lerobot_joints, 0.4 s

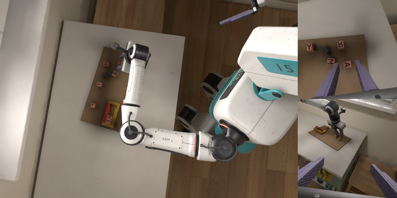R joints 68 110 -56 144 -56 39 -24, 357 -213 283, 52 63 -57, 78 -63 1, 128. L joints 81 32 -89 92 -119 85 -93, 569 173 69, 33 15 -93, 42 -91 0, 44. Torso joints 298. Camera 305 345 1302, 5 -9 -99, -80 -60 2
{"right_j1.pos": 67.7, "right_j2.pos": 110.2, "right_j3.pos": -55.7, "right_j4.pos": 143.8, "right_j5.pos": -55.8, "right_j6.pos": 39.0, "right_j7.pos": -23.9, "right_grip.pos": 100, "left_j1.pos": 81.4, "left_j2.pos": 31.6, "left_j3.pos": -89.3, "left_j4.pos": 92.2, "left_j5.pos": -118.6, "left_j6.pos": 85.1, "left_j7.pos": -93.0, "left_grip.pos": 34, "t1.pos": 297.8}

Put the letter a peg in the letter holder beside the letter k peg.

{"right_j1.pos": 67.7, "right_j2.pos": 110.2, "right_j3.pos": -55.7, "right_j4.pos": 143.8, "right_j5.pos": -55.8, "right_j6.pos": 39.0, "right_j7.pos": -23.9, "right_grip.pos": 100, "left_j1.pos": 79.4, "left_j2.pos": 31.2, "left_j3.pos": -90.4, "left_j4.pos": 91.1, "left_j5.pos": -120.4, "left_j6.pos": 82.9, "left_j7.pos": -92.6, "left_grip.pos": 34, "t1.pos": 297.9}
